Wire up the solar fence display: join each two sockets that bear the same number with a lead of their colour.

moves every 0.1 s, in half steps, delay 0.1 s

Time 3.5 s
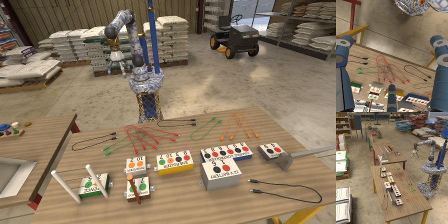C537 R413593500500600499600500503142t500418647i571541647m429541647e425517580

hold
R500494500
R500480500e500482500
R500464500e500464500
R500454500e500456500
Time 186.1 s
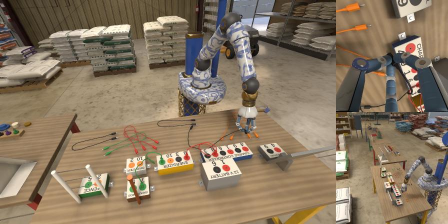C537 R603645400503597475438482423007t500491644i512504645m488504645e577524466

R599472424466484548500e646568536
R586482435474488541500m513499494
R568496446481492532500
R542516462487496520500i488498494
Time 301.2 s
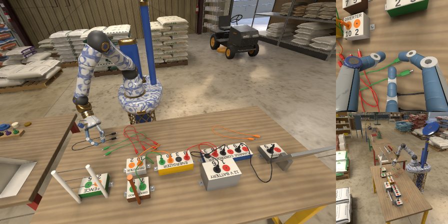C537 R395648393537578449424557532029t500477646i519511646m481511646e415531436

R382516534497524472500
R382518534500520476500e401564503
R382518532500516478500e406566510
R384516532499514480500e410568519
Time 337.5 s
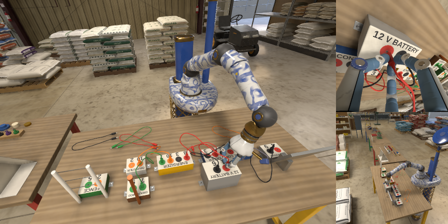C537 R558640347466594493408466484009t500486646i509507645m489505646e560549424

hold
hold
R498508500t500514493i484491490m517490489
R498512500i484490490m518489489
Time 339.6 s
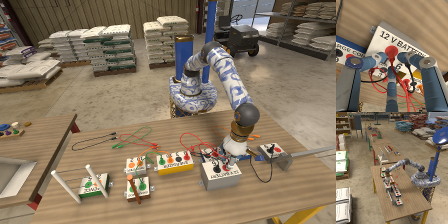C537 R558637347497600499402497482025t500479647i517510646m482510646e545545422

hold
hold
R498498498t500503500i498499500m502499500
R496498499t500505500i497498500m504498500
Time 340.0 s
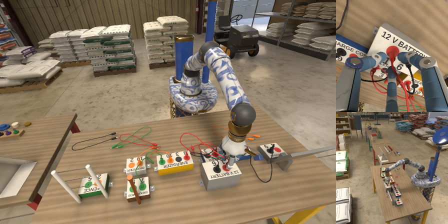C537 R558637347500600500402500482025t500479647i518511646m482510646e544545422

Rt500505500i496498500m504498500
Rt500505500i496498500m504498500
R500502500t500505500i496497500m504498500
R500504500t500505500i496497500m504498500
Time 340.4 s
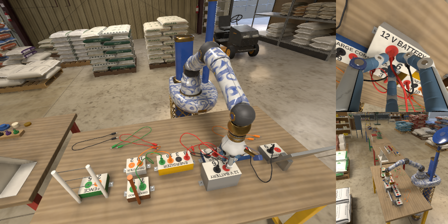C537 R558637346500600500402500482016t500485647i514509646m486508647e544545421

R500510500t500505500i496497500m504498500
R500516502t500505500i496498500m504497500
R500520502t500505500i496498500m505497500
R500524500t500501500i499499500m501499500
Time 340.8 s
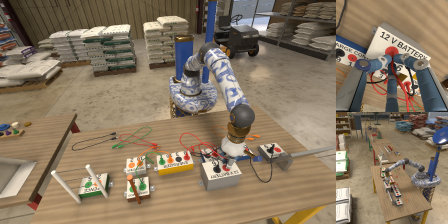C537 R558638346500600500402500482006t500491647i510506647m490506647e544546421

R500530500t500505497i493496495m507495495
R500534500i493496495m507495495
R498530500
R498524500
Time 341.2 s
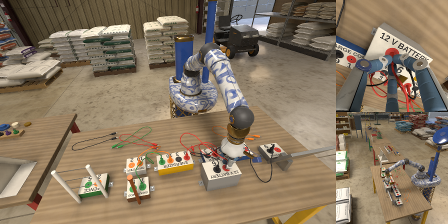C537 R558640347500600499402500482004t500492646i509505646m490507646e544547421

R498508500
R498490500
R498488500
hold
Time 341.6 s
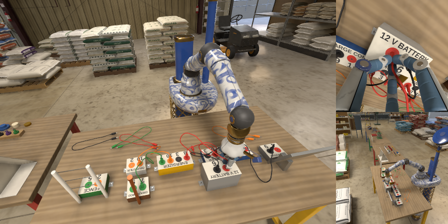C537 R558640347500600500402500482003t500492646i508504645m491506646e544546421

Rt500506497i493496497m508495496
Rt500507496i492496496m509495495
R500500500t500508495i491495495m510494494
Rt500509495i490495494m511494494
Rt500510495i489494494m512493493
Rt500511495i488494493m513492492
Rt500511494i488493492
R500498500t500507496i492496495m509495494
R500496500t500495499i503502499m499501498
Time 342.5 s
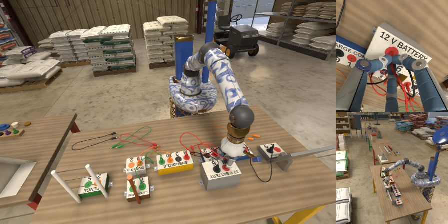C537 R558639347500600500402500482002t500492646i507504645m491505646e544546421

Rt500486500i512507501m490506500
Rt500484500i514508501m488507501
Rm489506502
Rt500495501m494503501
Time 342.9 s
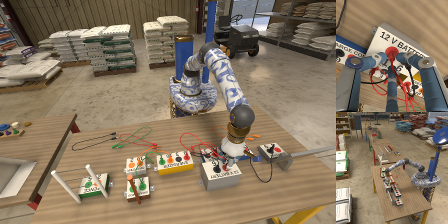C537 R558639346500600500402500482026t500478646i518510646m482511646e544546421

Rm498501500
hold
Rt500501500
R500498500
R500490500
R498482500
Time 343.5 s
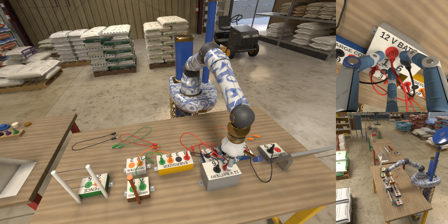C537 R558639346500600500402500482033t500476647i521512646m479512646e544546421

R498466502
R498450502
R494448515
R490458534502500502500
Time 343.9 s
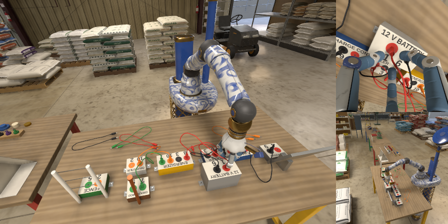C537 R558632347500600500402500482033t500476647i521512646m479512646e544543423

R478478563500498502500
R470498588501496504500
R463514606501494504500
R458524613501494504500
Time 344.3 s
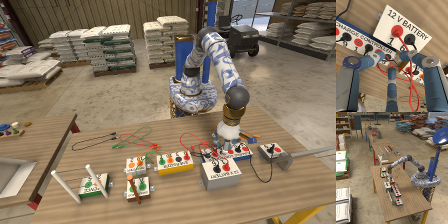C537 R553627359499600500402499480033t500476647i521512646m479512646e542530433

R452534614501494504500
R448540610503492506500
R444546603503492506500
R441552597501492506500
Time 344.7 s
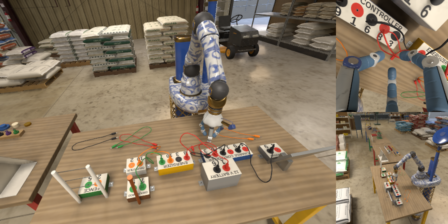C537 R543634383496600499403496476033t500476647i521512646m479512646e538519446

R442556575501492508500
R447560544501492508500
R456564514503492506500
R466564494
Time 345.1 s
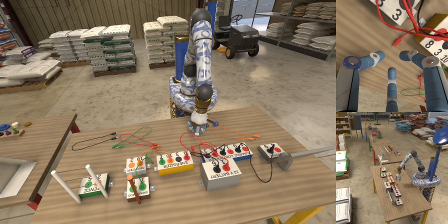C537 R530646399491600499405491470033t500476647i521512646m479512646e536518448

R482558487500498502500
R492550491e496532462
R498536498
R500522498
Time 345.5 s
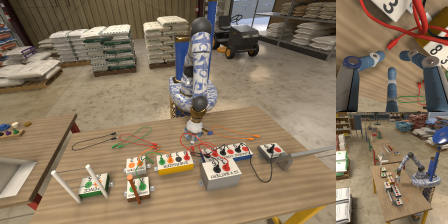C537 R525658397489599500406490468033t500476647i521512646m479512646e535525438

R502512500
hold
hold
hold
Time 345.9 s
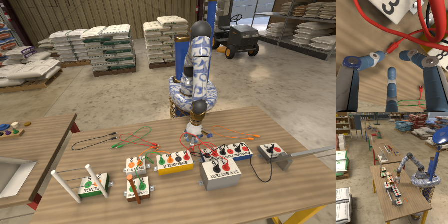C537 R526662397489599499406490468033t500476647i521512646m479512646e535527436

R500512490500498500500
R501526482500496500500
R502532486
R503528493
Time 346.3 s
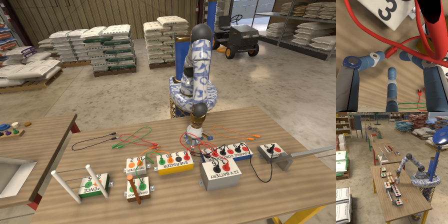C537 R526665395489599499407490466033t500476647i521512646m479512646e535530433

R501524496498500498500
R500520498
hold
hold
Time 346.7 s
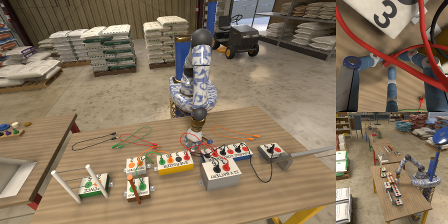C537 R526670394490599499407490466033t500476647i521512646m479512646e535534429

Rt500499500
hold
R500502500
R500504500
R500506500
hold
Rt500498501
Rt500497501
